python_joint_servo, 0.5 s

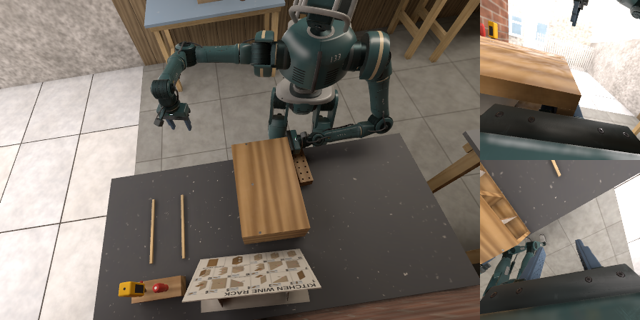R joints 132 85 -114 91 -85 107 7, 377 -521 311, 0 1 -100, -1 -100 -1, 59. L joints 22 24 -75 105 -21 3 -131, 310 -150 109, 24 -97 1, -97 -24 0, 16. Torso joints 427. Base. Camera 935 -142 1105, -47 -13 -87, -13 99 -8
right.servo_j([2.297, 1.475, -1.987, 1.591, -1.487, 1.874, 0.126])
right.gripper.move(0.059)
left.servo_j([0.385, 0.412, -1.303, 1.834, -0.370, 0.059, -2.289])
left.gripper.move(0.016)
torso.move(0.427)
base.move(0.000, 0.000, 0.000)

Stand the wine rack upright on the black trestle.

right.servo_j([2.298, 1.477, -1.986, 1.593, -1.488, 1.874, 0.127])
left.servo_j([0.529, 0.451, -1.354, 1.949, -0.258, -0.053, -2.150])
left.gripper.move(0.000)
